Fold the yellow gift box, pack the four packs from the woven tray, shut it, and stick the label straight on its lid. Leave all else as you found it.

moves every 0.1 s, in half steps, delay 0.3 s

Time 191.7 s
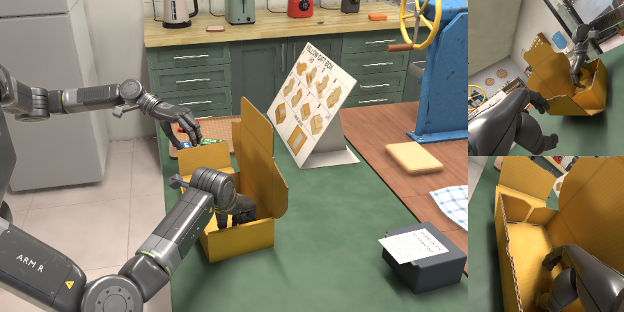C529 R493667460500600501544499590048t514513624i524577625m506576625r490542560l479540555e447631371 L462642525546585473427553544047t515484624i524422625m506422625r491459565l479461560e348619550

Rt502506500 L509512480
L512510477
Rr500499501l500500501 L515504470498502501500
L520496463497508499500
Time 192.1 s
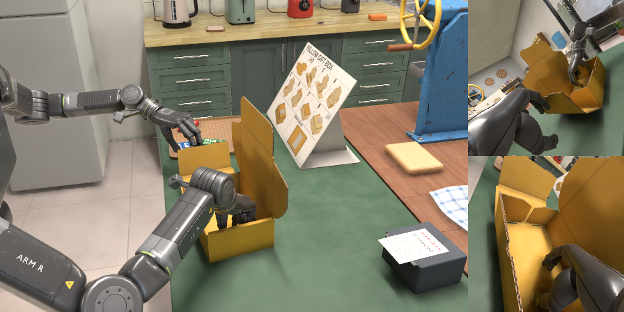C529 R493667460500600501544499590048t514513624i524577625m506576625r490542560l479540555e447631370 L463645523546585473427553544048t515485624i524422625m506422625r491459565l479461560e348621549

Rt502507500 L525490455498514497500
L528484453498518497500
Rr499501499l501500499 L527486451498518497500
L528490449497518499500i500499500
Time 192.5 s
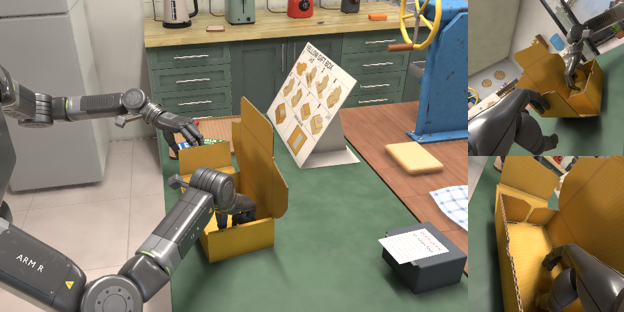C529 R493667460500600501544499590048t514513624i524577625m506576625r490541561l478540555e447631370 L465646516545584470429554546048t515485624i524422625m506422625r491459565l479461560e351623548

L528498449497518499500
L529504448498518497500
L528510449498518497500
L527512447498518497500
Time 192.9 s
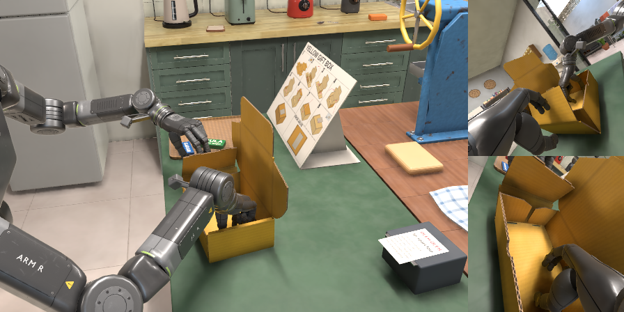C529 R493667460500600501544499590048t514513624i524577625m506576625r490541560l479540555e447631370 L470643506542583463437556554048t515485624i523422625m506422625r491459565l479461560e360627545

L523518456503520501500i501499500
L518528471511524510500
L511524487512520512500
hold
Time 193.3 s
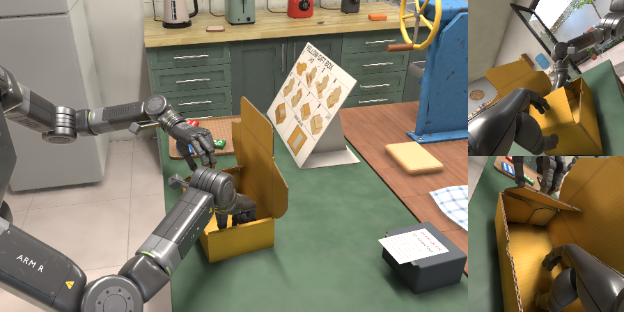C529 R493667460500600501544499590048t514513624i524577625m506576625r490542560l479540555e447631370 L475645495539581457446558561048t515485624i523422625m506422625r491459565l479461560e370632540

L502506499
hold
Li499500500
hold
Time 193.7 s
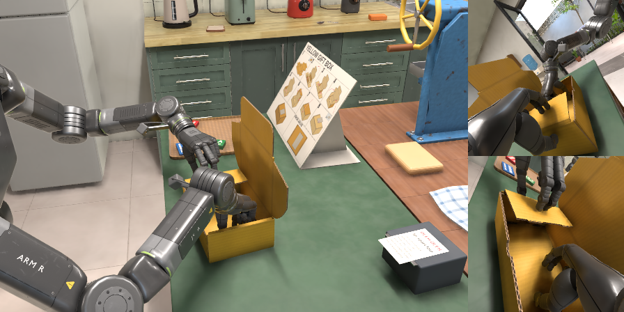C529 R493667460500600501544499590048t514513623i524577625m506576625r490542560l479540555e447631371 L476649492530585458451552570048t515485624i524421625m506422625r491459565l479461560e377631539

L505504497508504505500
L508510493519510512500m501501501
L511514491524514516500
L511518491526514517500
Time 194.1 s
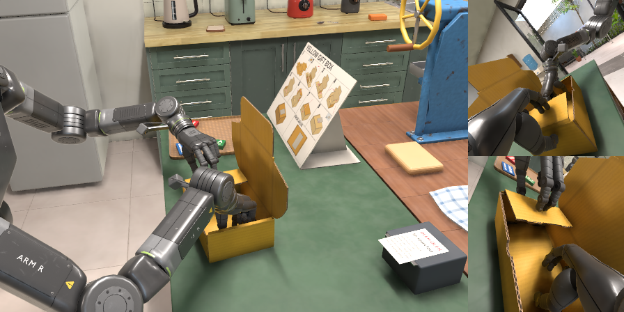C529 R493667460500600501544499590048t514513623i524577625m506576625r490542560l479540555e447631370 L476649492530586458450551570049t515485624i523421625m506421625r491459565l479461560e377631539

L509518492526512517500
L509518495528512516500
L509518495528512516500
L508518493528512516500m500501500
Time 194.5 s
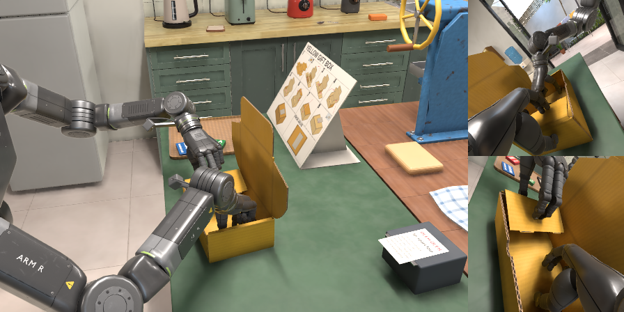C529 R493667460500600501544499590048t514513623i524577625m506576625r490542560l479540555e447631371 L477652491517594471453533582048t515485624i523421625m507422626r491459565l479461560e385627539

L505514497520508509500t500495500i500505500
hold
L501504502498502501500t500500501i500505500
L499502503496502500500t500492499i500504499m499506498l500500499
